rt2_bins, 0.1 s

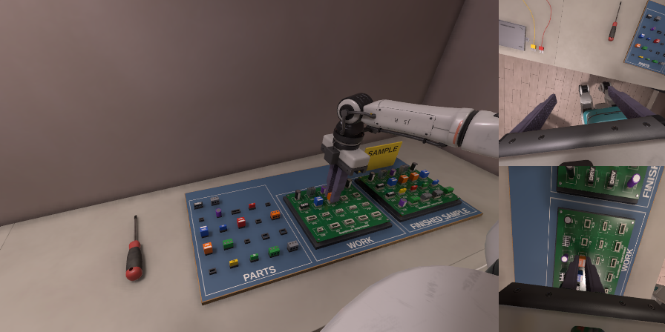R 362 -590 63, 0 0 -100, -91 42 0, 15. L 349 130 397, 0 0 -100, 0 -100 0, 128. Base. Head -42 34. Camera 135 -60 524, 61 -56 -57, -68 -74 0

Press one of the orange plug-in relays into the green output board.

0 128 128 130 128 128 128 255 128 128 128 128 128 128 0 128 128 128 128 128
